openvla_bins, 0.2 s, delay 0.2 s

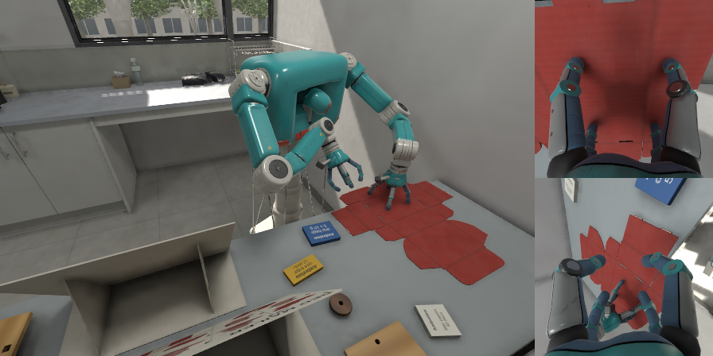R 288 19 854, 46 89 1, 17 -10 98, 67, tips 0 -41 123, 40 0 123, 0 40 123, -40 0 123. L 489 75 976, 1 82 57, -92 -22 33, 126, tips 0 71 124, 72 0 123, 0 -72 123, -72 0 123. Base. Camera 630, 0 -82 -57

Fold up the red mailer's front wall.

128 128 128 128 128 128 137 128 128 128 128 128 128 128 128 128 128 128 128 131 133 95 128 128 128 255 128 128 128 130 128 127 128 128 128 128 128 128 128 128 128
